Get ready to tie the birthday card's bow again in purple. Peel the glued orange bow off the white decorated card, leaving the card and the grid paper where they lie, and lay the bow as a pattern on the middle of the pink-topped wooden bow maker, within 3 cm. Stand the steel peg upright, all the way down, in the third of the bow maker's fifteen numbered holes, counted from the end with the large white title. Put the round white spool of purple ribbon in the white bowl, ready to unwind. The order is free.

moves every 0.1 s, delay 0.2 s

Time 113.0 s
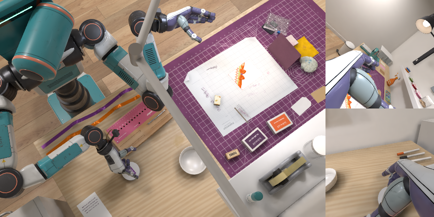C571 R472825302568573508509503400064t515490622i515603619m506536587r491532578l481532570e370777278 L537731401587512451452490413093t515510622i521397619m504395623r487394619l472399598e495796365

R488513492500514501500t500519503i500483504m500499497r500499497l501500498e501529506
R492518494499510500500t500502500i500499500m500501500r500500499l501500500e501523506
R496522497500505500500t500509500i500493501m500500499r500500499l501500500e499523506
R498522499500502500500t500492498i500507498m500501502r500500501l500501502e496525507
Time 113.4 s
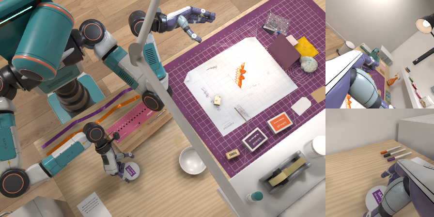C571 R466830298567574493486503401049t515501624i515594621m506536586r491531577l482532569e371788280 L537732401587512451452490413093t515510622i521397619m504395623r487394619l472399598e495796365

R499518500m500500501
R500510500
hold
Rl501500500
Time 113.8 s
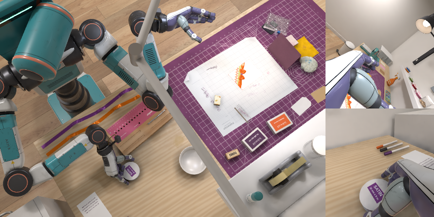C571 R465839297567574491483503401057t515496622i515599620m506536587r491531578l481533571e370797283 L537731401587512451452490413093t515510622i521397619m504395623r487394619l472399598e495796365

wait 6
Rt500503500i500491500
Rt500506500i500486495
Rt500509500i500487494
Rt500509497
